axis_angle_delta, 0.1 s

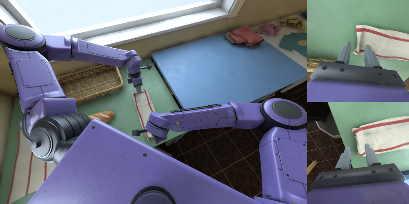R 229 69 841, 4 4 -100, 68 74 5, 40. L 434 292 841, -4 -4 -100, -68 -73 5, 40. Base. Head 26 62. Camera 108 28 1425, 42 20 -88, 43 -90 0

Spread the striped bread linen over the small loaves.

right position: 0.1 0.1 0.2; rotation: -0.03 0.05 -1.00 4.4
left position: -0.1 -0.1 0.2; rotation: 0.04 -0.09 0.99 4.6
